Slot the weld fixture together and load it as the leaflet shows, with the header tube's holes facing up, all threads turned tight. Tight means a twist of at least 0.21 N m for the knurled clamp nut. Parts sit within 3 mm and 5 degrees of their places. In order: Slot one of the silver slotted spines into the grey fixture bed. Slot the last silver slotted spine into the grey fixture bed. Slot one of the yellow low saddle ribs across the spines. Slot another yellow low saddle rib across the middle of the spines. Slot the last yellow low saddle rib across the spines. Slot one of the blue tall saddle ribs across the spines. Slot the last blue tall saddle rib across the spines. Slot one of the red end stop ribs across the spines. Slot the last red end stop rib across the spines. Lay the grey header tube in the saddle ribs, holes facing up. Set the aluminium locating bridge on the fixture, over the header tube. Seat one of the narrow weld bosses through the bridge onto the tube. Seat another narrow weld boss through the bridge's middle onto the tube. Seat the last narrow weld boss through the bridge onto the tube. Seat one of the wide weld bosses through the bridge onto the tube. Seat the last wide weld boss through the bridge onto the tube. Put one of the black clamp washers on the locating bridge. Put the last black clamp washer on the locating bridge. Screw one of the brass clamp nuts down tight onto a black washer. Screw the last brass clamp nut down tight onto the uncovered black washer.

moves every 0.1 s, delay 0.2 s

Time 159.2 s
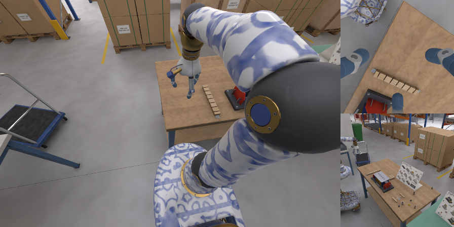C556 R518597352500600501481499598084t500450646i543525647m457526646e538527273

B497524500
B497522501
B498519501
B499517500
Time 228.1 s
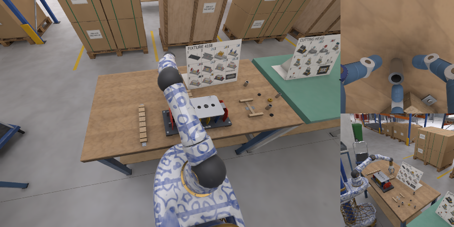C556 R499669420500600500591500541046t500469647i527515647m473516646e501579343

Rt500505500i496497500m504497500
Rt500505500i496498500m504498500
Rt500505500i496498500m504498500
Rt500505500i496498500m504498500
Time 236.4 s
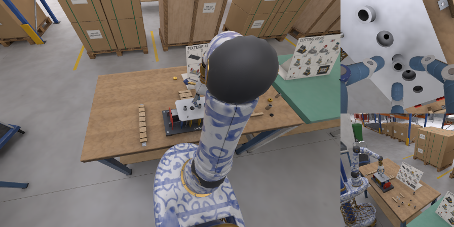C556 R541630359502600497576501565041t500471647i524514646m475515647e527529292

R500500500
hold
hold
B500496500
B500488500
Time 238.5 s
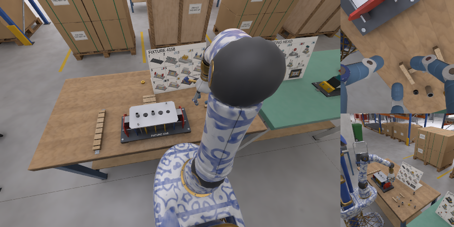C556 R541627359502600496576501565042t500471647i524514646m475515647e526529290

B500491500
hold
hold
hold
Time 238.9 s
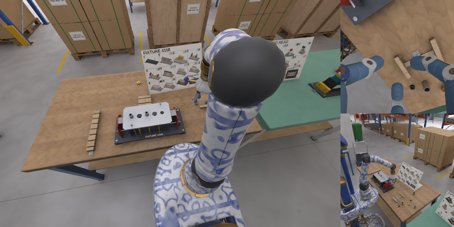C556 R541628359502600496576501565042t500471647i524514646m475515647e528529290

hold
hold
R509501504
R520503508
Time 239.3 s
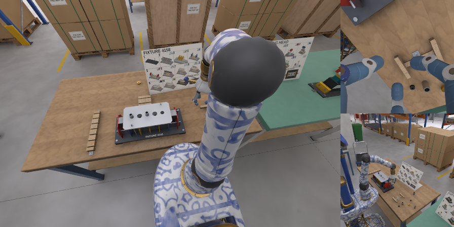C556 R541627359502600496576501565042t500471647i524514646m475515647e528529290

R531505513500499500500
R539506516501498500500
R547507520
R551508521501498500500
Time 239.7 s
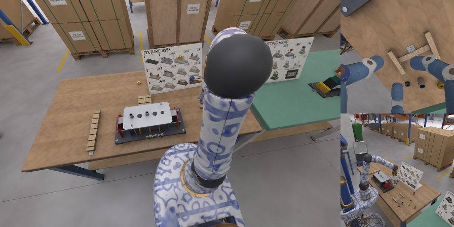C556 R551629363502600496575501566042t500471647i524514646m475515647e527530295

R553508522501498500500
R553508522501498500500
R553509522502499500500
R553509522502498500500
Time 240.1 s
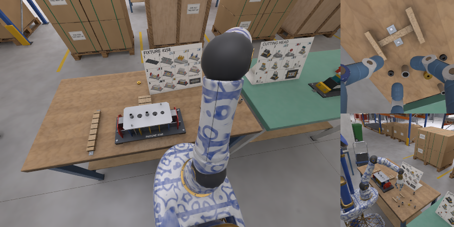C556 R572632372501600497573502568042t500471647i524514646m475515647e530536310

R553509522
R553511522502498500500
R552513522
R551515522
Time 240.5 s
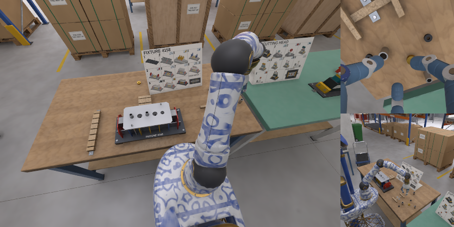C556 R594636382500600498572501570042t500471647i524514646m475515647e540546325

R549520521501498499500
R546524520502498500500
R537528516
R527531512502499499500
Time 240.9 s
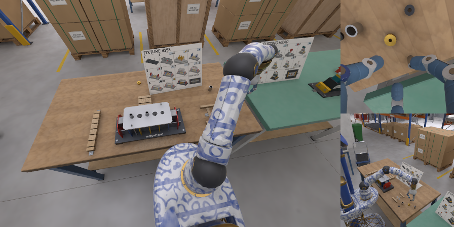C556 R614643391500600498570502572042t500471647i524514646m475515647e556561335

R514528507
R505522503
R500512501
hold
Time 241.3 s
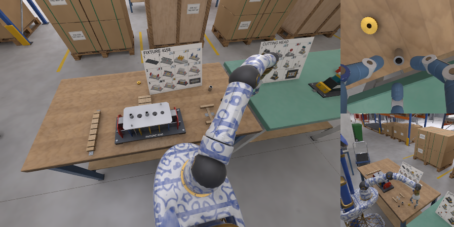C556 R624655395500600499569501572042t500471647i524514646m475515647e567575340

hold
R500500500
hold
hold
R502506500
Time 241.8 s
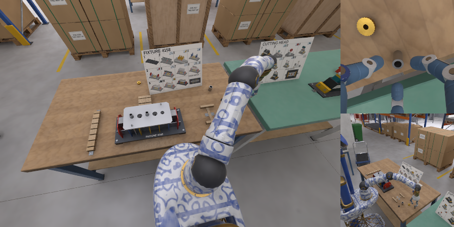C556 R624657395500600500569500572042t500471647i524514646m475515647e567576340

R505513500
R505519499e504513506
R504521499
R501520500500500500500
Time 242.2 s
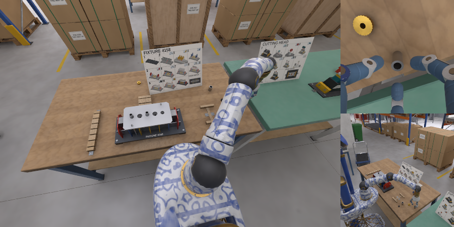C556 R625661395500600500569500572042t500471647i524514646m475515647e568578341

R501515500
R500508500
hold
hold
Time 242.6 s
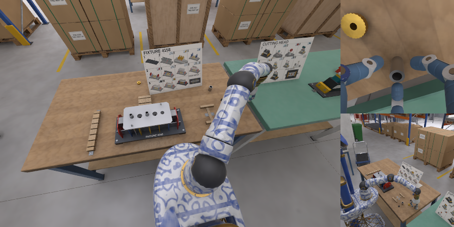C556 R626669395500600500569500572042t500471647i524514646m475515647e569582342

Rt500503500i498499501m503498500
Rt500506500i497498501m505497500
Ri496497500
Rt500506500i495497500m505497500
Rt500506500i495497500m505497500
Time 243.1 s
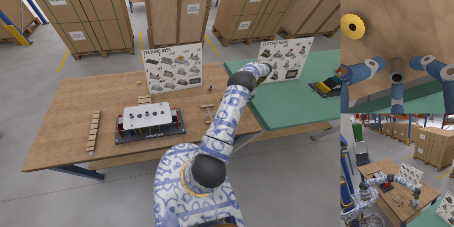C556 R626669395500600500569500572035t500475647i523513647m478513647e569582342

Rt500506500i495497500m505497500
Rt500506500i495497500m505497500
Rt500506500i495497500m505497500
Rt500506500i495497500m505497500
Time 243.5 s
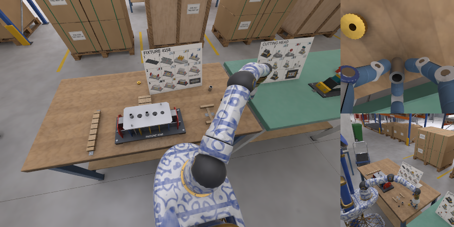C556 R626669395500600500569500572022t500482647i517510647m483510647e569582342

Rt500501499i498499499m502499499
Rt500507496i491495495m509495495
Rt500513493i483490490m516490490
R500498500t500517491i479488486m521488486
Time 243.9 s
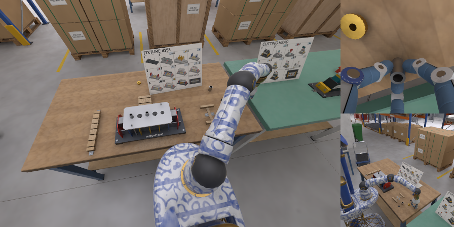C556 R626669395500600500569500572016t500485647i515509648m486508647e569582342

R499490500
R497481499
R489475496i481489488m520488487
R479472493500501501500
